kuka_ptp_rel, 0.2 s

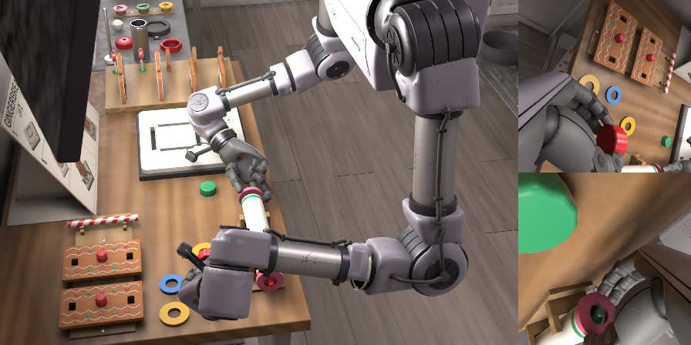R joints -14 19 89 78 -108 120, 207 -176 914, 5 100 1, -76 4 -65, 46, tips 14 16 124, 23 78 125, 5 77 125, -12 42 57, -28 40 52. L joints -8 13 115 62 -94 63, 347 132 1033, -36 -91 -21, -57 4 82, 31, tips 16 -24 124, 23 -70 125, 5 -70 125, -12 -43 56, -28 -40 50. Torso joints 651. Base. Camera 459 1032 1926, -17 -77 -61, -98 22 0

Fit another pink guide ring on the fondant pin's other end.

R: PTP_REL {A1 -0.07, A2 -0.67, A3 0.35, A4 -0.58, A5 -0.03, A6 0.30}
R: GRIP(31.4)
L: GRIP(15.4)
